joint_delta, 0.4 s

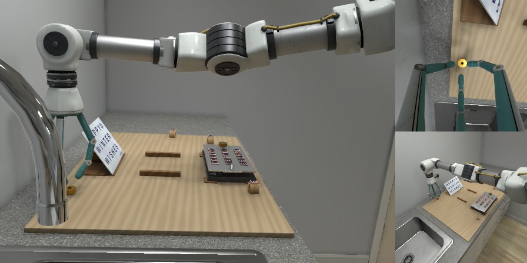R joints 62 55 -35 33 -125 92 28, 572 -660 57, 0 0 -100, -51 86 0, 35, tips 0 -24 199, 21 12 200, -21 12 199. Torso joints 463. Base. Camera 795 82 360, -61 -76 -25, -79 61 5

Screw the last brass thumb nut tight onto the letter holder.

R481497502488507477492500t500501500i501500499m500500500 B500500500
